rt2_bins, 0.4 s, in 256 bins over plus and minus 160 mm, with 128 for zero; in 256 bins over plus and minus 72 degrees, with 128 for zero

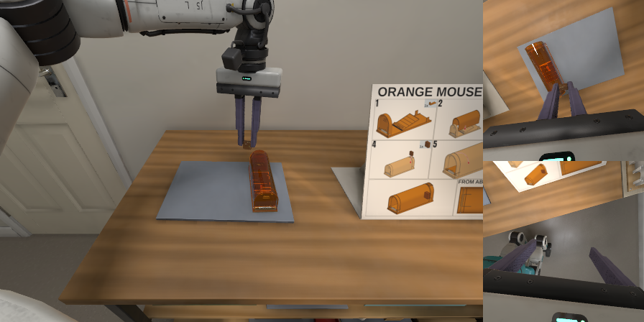R 371 -348 1098, 0 0 -100, 0 -100 0, 128. L 539 190 932, -2 0 -100, -17 98 0, 21. Base. Head 24 37. Camera 150 35 1186, 73 32 -61, 40 -92 0

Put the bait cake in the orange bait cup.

0 128 128 128 128 128 128 0 160 114 114 128 128 152 215 128 128 128 128 128
